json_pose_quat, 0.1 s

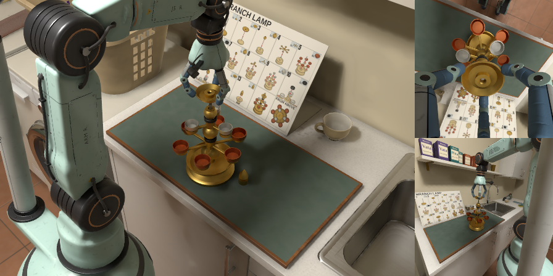R 358 -3 298, 0 1 -100, 19 98 1, 66, tips 0 -42 146, 33 20 146, -37 21 147. Base. Camera -315 -627 1014, 53 49 -69, 68 -73 0
{"arm": {"position": [0.358, -0.003, 0.298], "rotation": [0.003, -0.095, -0.996, -0.005], "gripper": 0.066, "thumb": [0.000, -0.042, 0.146], "index": [0.033, 0.020, 0.146], "middle": [-0.037, 0.021, 0.147]}, "base": [0.000, 0.000, 0.000]}

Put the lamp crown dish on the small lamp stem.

{"arm": {"position": [0.358, -0.003, 0.286], "rotation": [0.000, -0.094, -0.996, -0.006], "gripper": 0.051, "thumb": [0.000, -0.031, 0.144], "index": [0.025, 0.014, 0.144], "middle": [-0.025, 0.011, 0.144]}}
